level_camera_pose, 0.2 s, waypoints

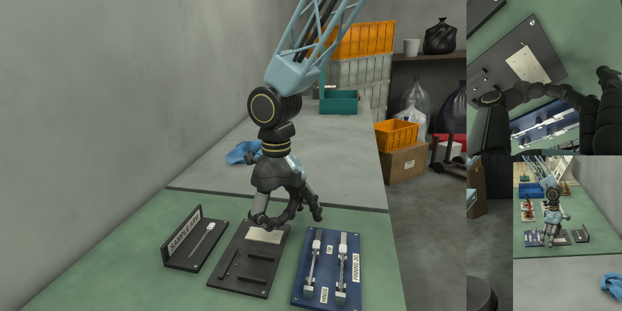R 71 406 596, 0 100 0, 82 0 57, 0, tips 0 -10 157, 30 97 175, 0 8 160, -30 96 176. Camera 440, -3 36 93, 100 8 0
R518601399500600500582500557000t500500500i500500500m500500500r500500500

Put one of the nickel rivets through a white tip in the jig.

R521598397500600500579500561000t500508495i500498501m500487492r500499500
